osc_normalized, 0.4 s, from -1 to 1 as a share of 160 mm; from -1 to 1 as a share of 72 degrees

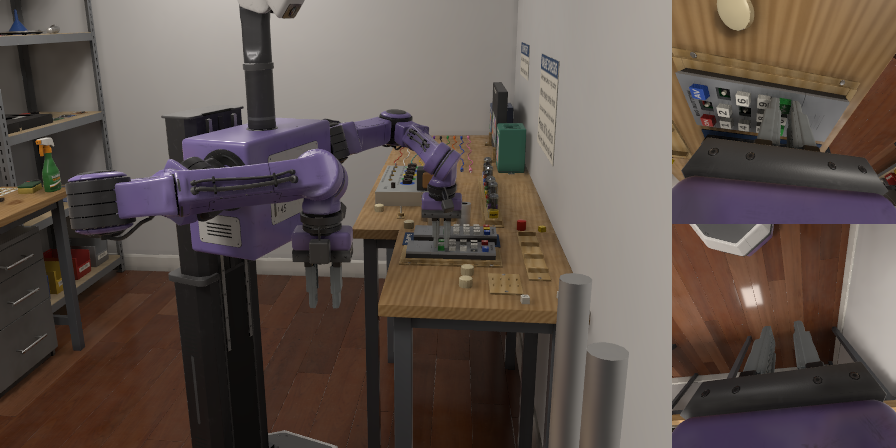R 374 -307 142, 0 0 -100, 92 38 0, 28. L 350 314 53, -4 12 -99, -95 -32 0, 15. Base. Camera 915 -1222 589, -47 83 -29, 88 48 -3

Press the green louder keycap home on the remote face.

[0.000, 0.000, 0.000, 0.000, 0.000, 0.000, 0.41, -0.002, 0.000, 0.004, -0.011, -0.010, 0.000, 0.37, 0.000, 0.000, 0.000]
